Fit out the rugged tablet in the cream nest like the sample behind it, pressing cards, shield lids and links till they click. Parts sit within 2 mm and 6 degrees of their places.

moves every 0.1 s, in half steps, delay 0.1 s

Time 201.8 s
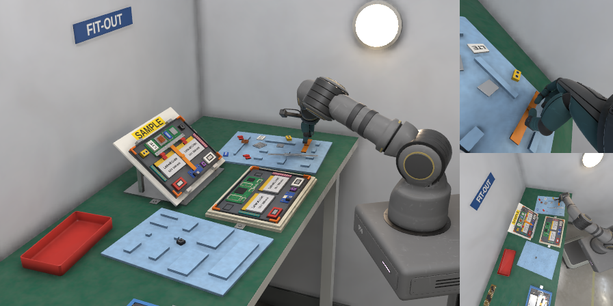C525 R556687679493600502531501595005t514527591i515552592m505537562e554615578

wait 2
R500504500
R500508500502500502500
R500512500
R500512500
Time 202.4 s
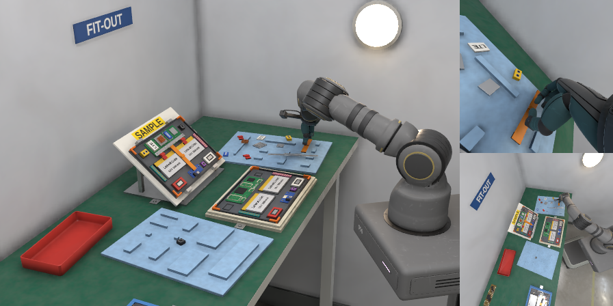C525 R556688679493600502531500595005t514527591i515552592m505537562e554615578

R498512500
R498510500
hold
hold
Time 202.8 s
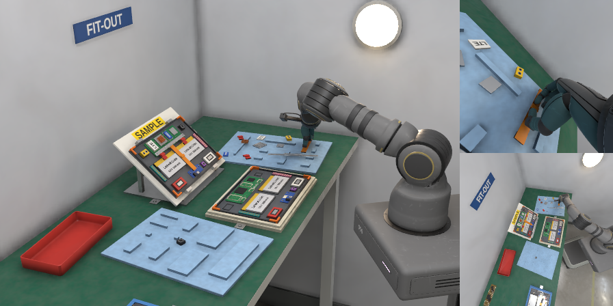C525 R556690679492600502531500595005t514527591i515552592m505537562e554616579

hold
Rt500505500i500496500
Ri500495500
Rt500505500
Rt500503500i501495500
Rt500499499i500499499
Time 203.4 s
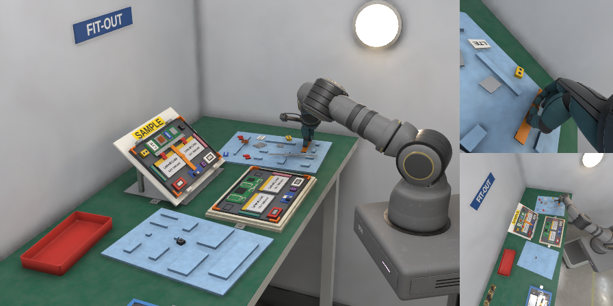C525 R556690679492600502531500595000t515531591i515548592m505537562e554616579

Rt501501498i501497498m500500499
R500496498t501502497i501497497m500500497
R500488498t501504498i501496498
R500476500m500500497
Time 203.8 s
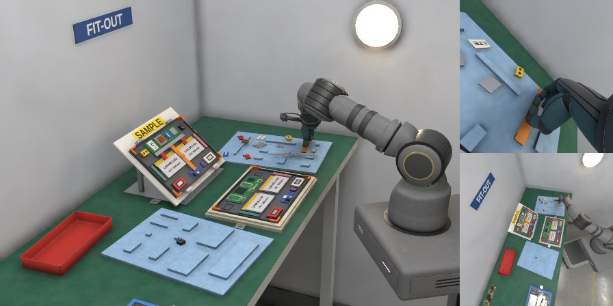C525 R556690679492600502531500595000t515530590i516547591m505537561e554616579

R498464500m500500497
R495458493500496500500t500505498i500496498
R490462480500490500500m500500497
R482470458500480500500
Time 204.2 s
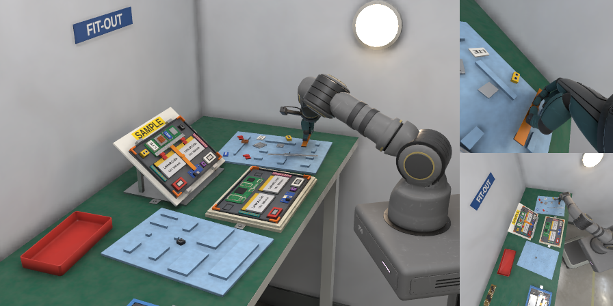C525 R556683679492600502530500595000t515530590i516547591m505537557e554613577

R468484426500464500500
R454492395500448500500i501495498m500500498
R444500372500436498500
R441500361500432498500
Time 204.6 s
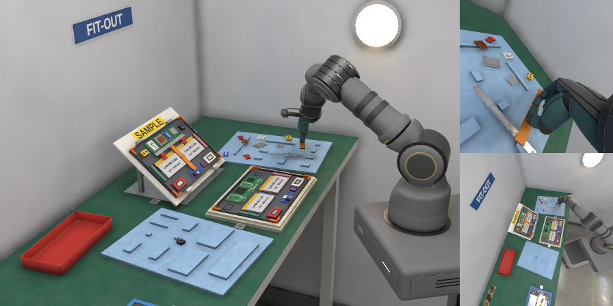C525 R550681665492600501507500600000t515530590i516547592m505537555e557600570

R437500357500430500500m500501498
R437498357498430500500
R439498361498430500500
R440498365500430500500
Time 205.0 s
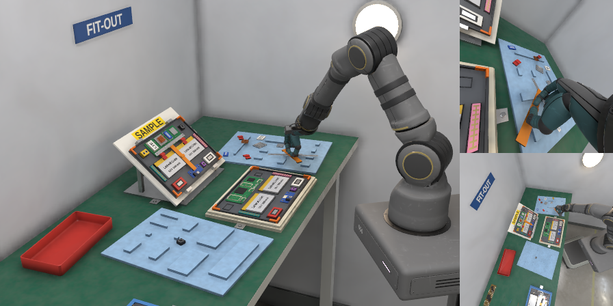C525 R539681639493600498464500593000t515530590i516547592m505538553e575583564

R441496370500432500500
R443494372500434500500
R444496376500438500500
R448500387498442500500
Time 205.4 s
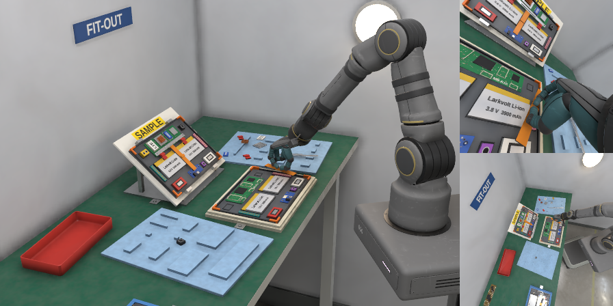C525 R529681615495600496429500571000t515530590i516547592m505538553e591578565

R456506407498452502500
R466514426496462501500
R477518450498476502500
R484518468498484500500
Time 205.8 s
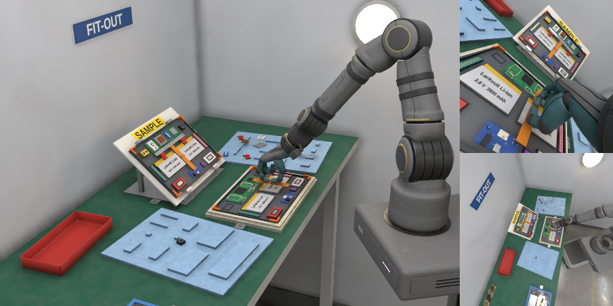C525 R521683598497600494412500547000t515530590i516547592m505538553e595579569

R489514483e507514528
R494508491498494502500e508510522
R497504495e507506516
R498502498e503502507
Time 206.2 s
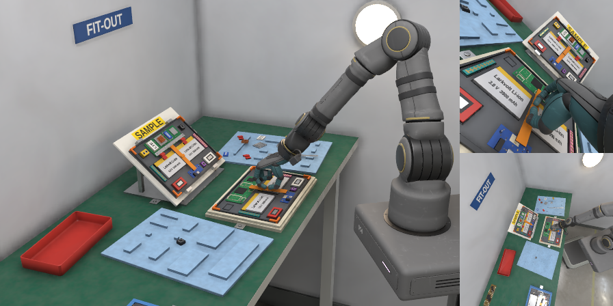C525 R520685596497600494410500543000t515530590i516547592m505538553e596580572

Re502502502
hold
hold
hold
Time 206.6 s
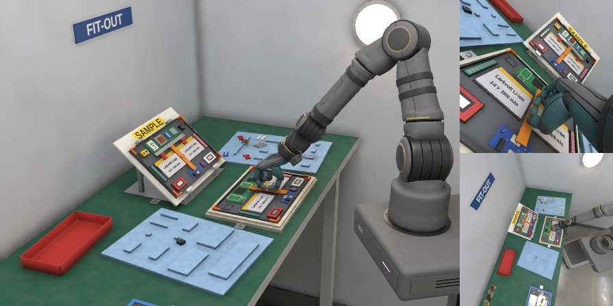C525 R520685596496600493410500543000t515530590i516547592m505538553e597581573

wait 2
R500500500502502500500
R500502498502508500500
R500502498502510502500e511506515
R498500498502508502500
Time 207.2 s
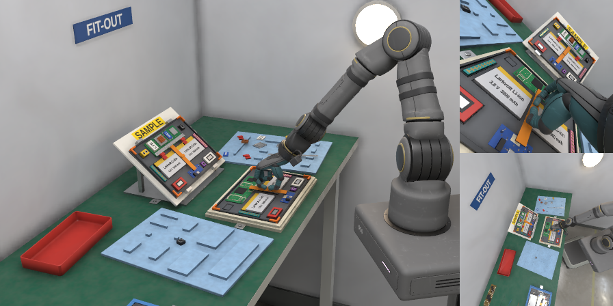C525 R520685596496600494410499544000t515530590i516547592m505538553e597581573

R498502500
R498508500500502500500
R498512500e506512520
R500512500e506514522
